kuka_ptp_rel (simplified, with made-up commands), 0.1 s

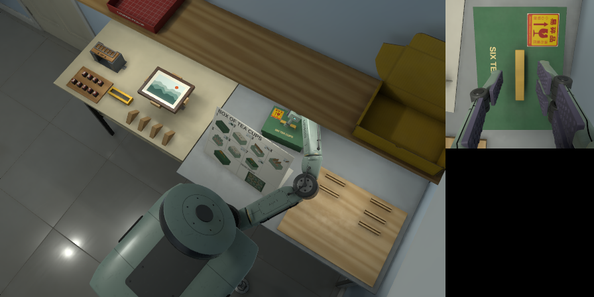R joints 34 105 -86 73 117 -91 119, 813 105 146, -6 26 -97, 98 21 0, 44. Torso joints 609. Base. Camera 58 -269 1763, 25 30 -92, 65 -76 -7

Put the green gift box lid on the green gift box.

PTP_REL {A1 -0.35, A2 0.73, A3 0.79, A4 -1.13, A5 0.33, A6 -1.24, A7 -0.12}
GRIP(80.0)
